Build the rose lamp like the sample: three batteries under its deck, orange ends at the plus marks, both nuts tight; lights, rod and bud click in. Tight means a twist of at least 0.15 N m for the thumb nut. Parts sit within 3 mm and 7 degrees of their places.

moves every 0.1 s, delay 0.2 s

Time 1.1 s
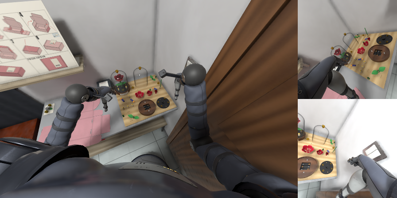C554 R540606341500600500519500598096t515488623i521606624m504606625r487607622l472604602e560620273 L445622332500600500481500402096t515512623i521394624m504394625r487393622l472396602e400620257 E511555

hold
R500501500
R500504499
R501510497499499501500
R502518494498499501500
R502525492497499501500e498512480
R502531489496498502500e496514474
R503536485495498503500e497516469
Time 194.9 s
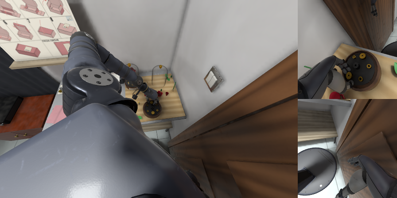C560 R547685218467590473560542568096t515488623i521606624m504606625r487607622l472604602e502612153 L507673341499600500404499529028t515475624i523432625m506432625r490460566l479461560e433565353 E551560

L499500500500491500500
L499500501500491500500
L500500501500491500500
L500500501501491500500
L500500501501491500500
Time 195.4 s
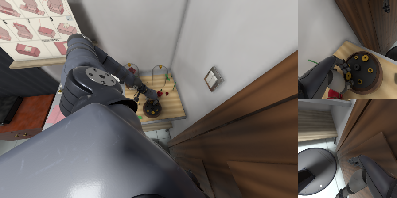C560 R547685218467590473560542568096t515488623i521606624m504606625r487607622l472604602e502612153 L507672340500600499401500513028t515475624i523432625m506432625r490460566l479461560e430567351 E551560

L500500500500491500500
L501499500500487500500
L501500500500480500500
L500500500500476500500
L500499500501474500500e495511492
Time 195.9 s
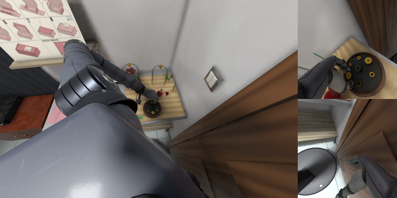C560 R547685218467590473560542568096t515488623i521606624m504606625r487607622l472604602e502612153 L507672340500600499400500494028t515475624i523432625m506432625r490460566l479461560e425570347 E551560

L501500500501469500500
L502501501500458500500
L500501500500457500500t500496500i500503500m500505500
L499500499501475500500
Li500504500m500505500
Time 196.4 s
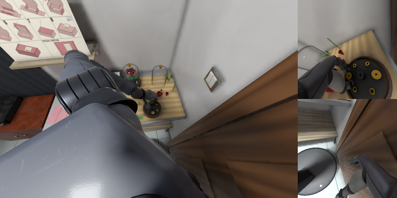C560 R547685218467590473560542568096t515488623i521606624m504606625r487607622l472604602e502612153 L508673340500600499420499440028t515475624i523432625m506432625r490460566l479461560e422580341 E551560

Lt500497500i500504500m500505500
Lt500497500m500505500
Lt500502500i500504500m501500500
Li500504500
Lt500499500i500499500m500502499
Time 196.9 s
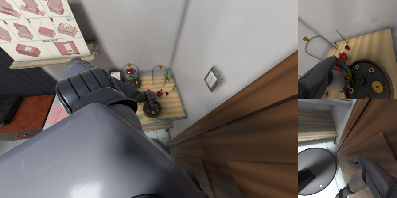C560 R547685218467590473560542568096t515488623i521606624m504606625r487607622l472604602e502612153 L507673340500600500435500424018t515471624i523438625m506439626r490460566l479461560e422585339 E551560

Lt501493499i500501499m500505499r500500499l500499499
Lt501490498i499503499m499506498r500500497l500500497
Lt501493498
Lt501493498r500500497l501500497
L500501500500507500500i500503499m500505498r500500497l501499497
L500503500499525500500
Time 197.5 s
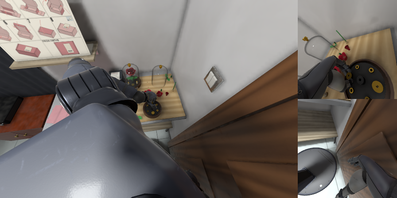C560 R547685218467590473560542568096t515488623i521606624m504606625r487607622l472604602e502612153 L507673340500600500435500424017t515470624i523438625m506439625r490460564l479461557e422585339 E551560

L500503500499539500500t500493499r500500497l500500498
L500503499499543500500t500492498r500500497l500500498
L500503499499539500500t499491498i499504499m500504499
L500501499500523500500t500490498m500505499r500499498l500499498
L499501499500508499500r500499498
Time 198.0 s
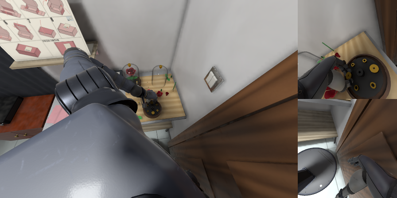C560 R547685218467590473560542568096t515488623i521606624m504606625r487607622l472604602e502612153 L508674340499600500404499471016t515470624i524438625m506440625r490460559l479460553e423576343 E551560

Lt499490497l500499499
Lm500504498r500499499l500499499
Lt499488496i499507498m500506497
Lt500483495i499509497m500508497r499499499
L500501500500501501500m500508497r499499499
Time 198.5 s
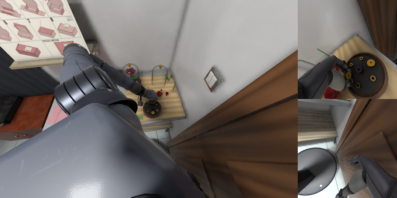C560 R547685218467590473560542568096t515488623i521606624m504606625r487607622l472604602e502612153 L507674341500600500401500484015t515469624i523438625m506441625r490459557l478459551e424573345 E551560

L500501500500506501500t500482494
L500502499499511500500r500499499
L499502499499513500500
L499501499500513500500
L500501499500513501500
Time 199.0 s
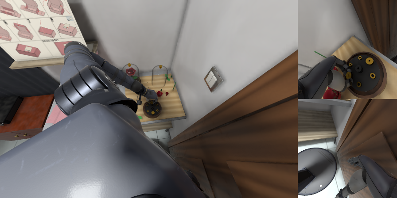C560 R547685218467590473560542568096t515488623i521606624m504606625r487607622l472604602e502612153 L508674341500600499400500495014t515469624i524439625m506441625r490458556l478459551e425571347 E551560

L500502499500513501500e511493509
L499502499499512500500
L499501499499511500500
L499502500500510501500
L499502500500510501500
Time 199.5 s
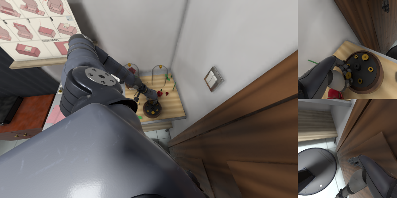C560 R547685218467590473560542568096t515488623i521606624m504606625r487607622l472604602e502612153 L508673341500600499402500518014t514468624i524439625m506441625r490457556l478459551e431567352 E551560

L499501499500510500500
L499501499500510500500
L500501499499510500500
L500501499499510500500
L499501499500512501500e500507498
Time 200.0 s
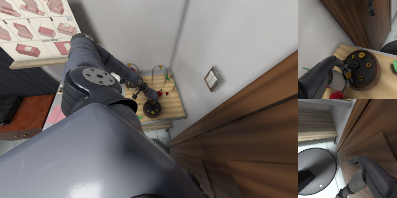C560 R547685218467590473560542568096t515488623i521606624m504606625r487607622l472604602e502612153 L508673341500600500407500536014t515468624i524439625m506441625r490457556l478459551e433567353 E551560

L499501499500523501500
L499501499499533500500
L500501500499525500500
hold
L499501499500502500500
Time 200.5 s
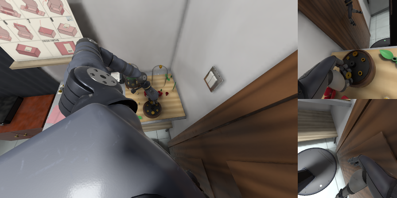C560 R547685218467590473560542568096t515488623i521606624m504606625r487607622l472604602e502612153 L508674341500600500427500569014t515468624i524439625m506441625r490457556l478459551e435571352 E551560

hold
hold
L500501499500523501500
L499501499500542501500e527512508
L500501500500531501500
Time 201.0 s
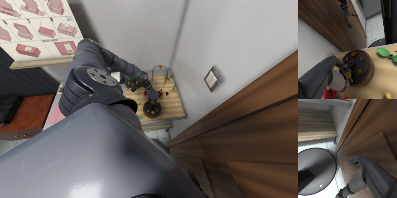C560 R547685218467590473560542568096t515488623i521606624m504606625r487607622l472604602e502612153 L508674341500600500433501574014t515468624i524439625m506441625r490457556l478459551e436572353 E551560

hold
L499501500500502500500
hold
L499501500
L499501500500504501500
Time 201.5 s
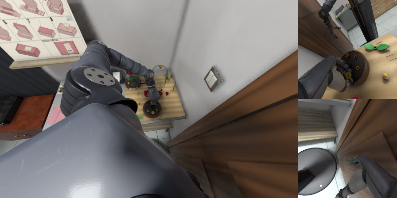C560 R547685218467590473560542568096t515488623i521606624m504606625r487607622l472604602e502612153 L508673341500600499465501593014t515468624i524439625m506441625r490457556l478459551e443575355 E551560

L499501499500523501500
L499501499500539500500
L499501500500530500500
hold
Lt498483494i498510496m500506497
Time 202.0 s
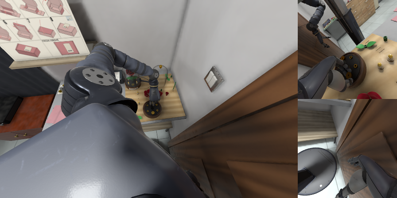C560 R547685218467590473560542568096t515488623i521606624m504606625r487607622l472604602e502612153 L508673340500600499500501600014t516469624i524438625m506442625r490457556l478459551e449578356 E551560

hold
hold
L499502500
L499503500501503501500
L498503500501515500500t496483494m500505498
